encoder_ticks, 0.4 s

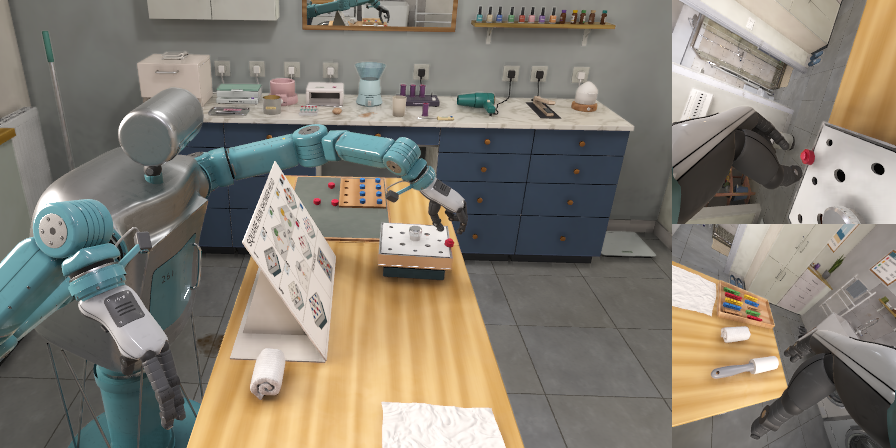R joints 143 84 -80 95 -106 105 -148, 465 -553 1072, 0 0 -100, 87 -50 0, 96, tips 15 -12 123, 21 106 124, 4 106 125. L joints 122 28 -97 59 69 -63 19, 778 265 950, 13 32 -94, -98 20 -7, 18, tips 15 -24 124, 16 -69 125, 7 -44 74. Torso joints 134. Base. Camera 836 -1047 1588, -23 87 -44, 97 26 1
3677,3006,1139,3131,837,3245,360,96,15,-12,123,21,106,124,4,106,125,3434,2364,945,2717,2835,1328,2267,18,15,-24,124,16,-69,125,7,-44,74,134,0,0,2048

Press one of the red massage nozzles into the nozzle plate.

3677,3006,1138,3132,837,3245,360,96,15,-12,123,21,106,124,4,106,125,3434,2396,922,2812,2776,1377,2160,18,15,-23,124,16,-69,125,6,-43,74,134,0,0,2048
